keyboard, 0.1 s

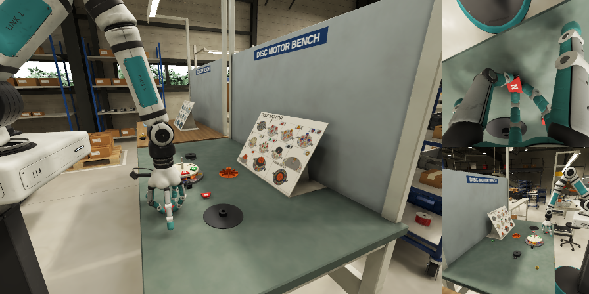R -179 374 571, 0 100 0, 81 0 59, 24, tips 0 -19 146, 104 -34 137, 12 16 146, -12 17 146, -106 -35 135. Base. Camera 389, 0 28 96, 100 1 0

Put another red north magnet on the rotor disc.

> r3 x15 index -2 2 1 little 2 1 1
